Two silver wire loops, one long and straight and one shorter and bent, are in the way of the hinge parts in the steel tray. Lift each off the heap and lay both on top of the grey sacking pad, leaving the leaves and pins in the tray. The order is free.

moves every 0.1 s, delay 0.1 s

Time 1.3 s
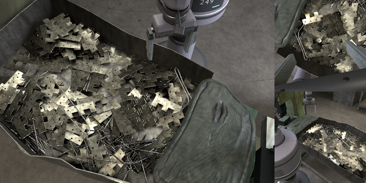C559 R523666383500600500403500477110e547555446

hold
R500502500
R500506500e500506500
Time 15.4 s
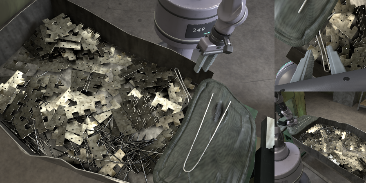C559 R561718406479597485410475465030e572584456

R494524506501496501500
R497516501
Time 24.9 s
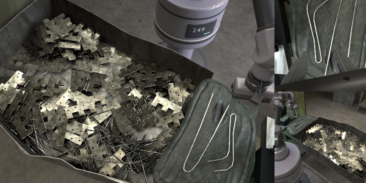C559 R583699346498599488402500518051e576611430

done
